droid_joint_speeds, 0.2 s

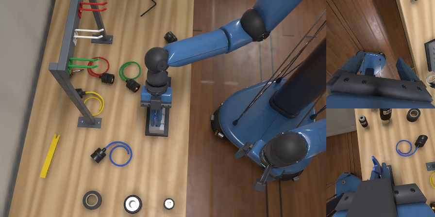R joints 29 16 81 31 -82 -64, 584 -364 977, 46 33 -82, 58 -82 0, 9. L joints -30 23 87 2 -103 -151, 520 -42 1023, 8 -8 -99, -2 -100 8, 94. Torso joints 831. Camera 814 -153 1964, -27 -21 -94, -62 78 0

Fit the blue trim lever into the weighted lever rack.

[0.02, -0.01, -0.04, 0.07, 0.05, -0.04, 0.99, 0.00, 0.00, 0.00, 0.00, 0.00, 0.00, 0.00, 0.000]
